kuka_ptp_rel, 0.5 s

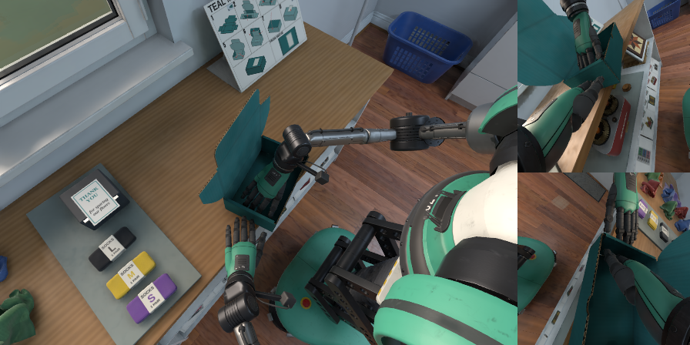R joints 36 16 -53 98 45 -82 -28, 391 33 806, -1 -23 -97, 12 97 -23, 18, tips 56 104 74, 23 135 105, 0 137 116, -18 145 98, -40 123 85. L joints -26 55 -2 122 72 -38 -39, 337 220 783, 10 -13 -99, -63 76 -16, 27, tips 55 -104 74, 23 -141 100, 1 -150 105, -18 -145 98, -40 -123 86. Torso joints 282. Base. Camera 248 317 1545, 27 -37 -89, -77 -64 3

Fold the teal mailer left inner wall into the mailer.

R: PTP_REL {A1 0.00, A2 -0.24, A3 -0.18, A4 -0.17, A5 -0.19, A6 0.10, A7 0.13}
R: GRIP(28.7)
R: SET_index({index_x 3.2, index_y 3.9, index_z -6.6})
R: SET_middle({middle_x 3.0, middle_y 8.8, middle_z -8.3})
L: PTP_REL {A1 -0.12, A2 0.03, A3 0.08, A4 0.03, A5 0.06, A6 0.07, A7 -0.07}
L: GRIP(31.7)
L: SET_index({index_x 2.7, index_y -0.5, index_z -1.1})
L: SET_middle({middle_x 4.1, middle_y -2.5, middle_z -2.9})
